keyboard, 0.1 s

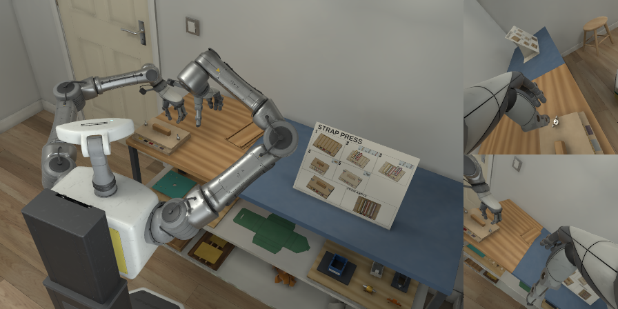R -63 854 1221, -1 100 -1, 45 1 89, 104, tips 9 -10 133, 25 112 135, 7 113 135, -11 113 131. L -218 1095 1524, 0 100 0, -95 0 31, 26, tips 15 -29 134, 25 -72 135, 7 -71 135, -11 -44 70. Base. Camera 1258, 2 65 76, 100 -4 0

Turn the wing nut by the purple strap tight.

L> a4 r8 s7 z18 thumb -1 4 0 index 0 -3 0 middle 0 -4 0
